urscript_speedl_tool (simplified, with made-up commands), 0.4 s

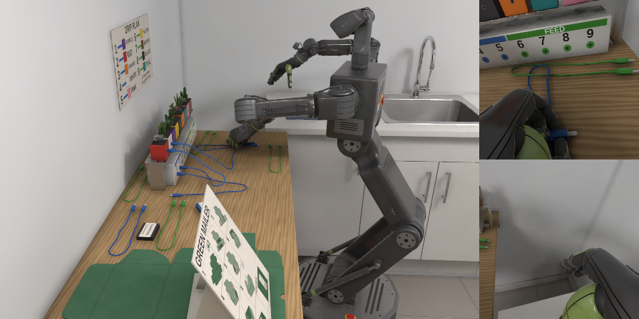R 188 565 2127, -27 91 -33, -78 0 63, 96, tips 15 -12 123, 21 106 124, 4 106 125, -13 107 122, -28 104 102. L -18 768 1847, -11 90 42, 97 0 26, 3, tips 18 -33 106, 19 -58 107, 7 -44 73, -10 -40 65, -21 -39 59. Base. Camera 764, 0 41 91, 100 1 0

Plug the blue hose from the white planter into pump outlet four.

right: speedl(in_tool([0.000, 0.000, 0.000, 0.00, 0.00, 0.00]), a=5)
right: rq_move(0)
right: set_thumb([0.000, 0.000, 0.000])
right: set_index([0.000, 0.000, 0.000])
right: set_middle([0.000, 0.000, 0.000])
right: set_ring([0.000, 0.000, 0.000])
right: set_little([0.000, 0.000, 0.000])
left: speedl(in_tool([0.006, -0.001, -0.016, 0.00, 0.00, 0.00]), a=5)
left: rq_move(255)
left: set_thumb([0.000, -0.015, -0.009])
left: set_index([0.002, 0.014, -0.008])
left: set_middle([0.000, 0.000, -0.009])
left: set_ring([0.000, 0.001, -0.007])
left: set_little([0.003, -0.003, -0.005])
set_base([0.000, 0.000, 0.000])
